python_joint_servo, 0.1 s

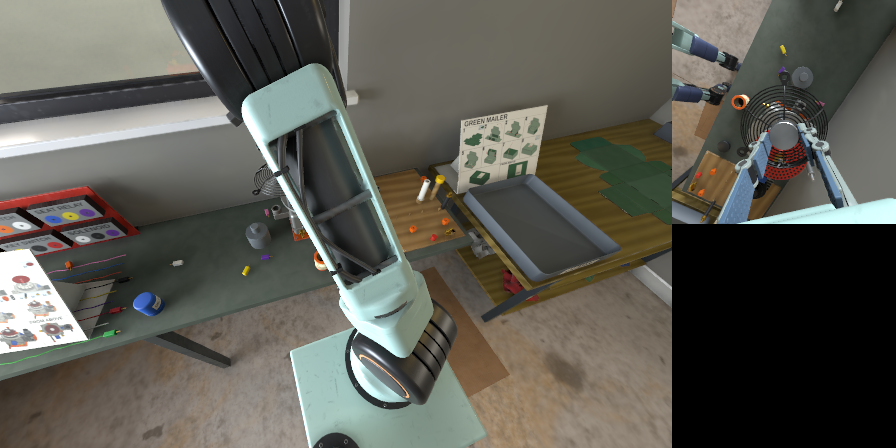R joints -32 31 -34 85 18 70 43, 554 81 1108, 0 0 -100, 73 68 0, 47. Torso joints 410. Base. Camera -9 111 1539, 57 -20 -79, -33 -94 0
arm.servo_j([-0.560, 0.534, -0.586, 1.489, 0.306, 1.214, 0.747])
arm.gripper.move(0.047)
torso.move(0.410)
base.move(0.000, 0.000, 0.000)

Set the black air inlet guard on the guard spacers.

arm.servo_j([-0.448, 0.571, -0.581, 1.421, 0.318, 1.246, 0.646])
arm.gripper.move(0.037)
